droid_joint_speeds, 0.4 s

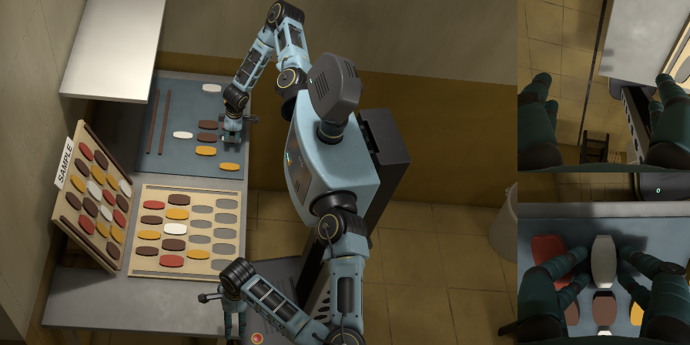R joints 47 103 -109 121 57 -36 -43, 188 -437 26, 0 0 -100, 22 98 0, 34, tips 19 -25 131, 19 25 131, -19 25 131, -19 -25 131. L joints 36 80 -55 136 -110 83 -35, 322 270 171, 0 0 -100, 0 -100 0, 112, tips 19 66 131, 19 -66 131, -19 -66 131, -19 66 131. Torso joints 799. Base. Camera 524 830 1628, -20 -55 -81, -97 20 11

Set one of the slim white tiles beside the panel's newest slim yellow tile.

[0.00, 0.00, 0.00, 0.00, 0.00, 0.00, 0.00, 0.81, 0.000, 0.017, 0.000, 0.000, -0.020, 0.000, 0.000, -0.020, 0.000, 0.000, 0.020, 0.000, 0.00, 0.00, 0.00, 0.00, 0.00, 0.00, 0.00, 0.00, 0.000, 0.000, 0.000, 0.000, 0.000, 0.000, 0.000, 0.000, 0.000, 0.000, 0.000, 0.000, 0.000, 0.000, 0.000, 0.000]
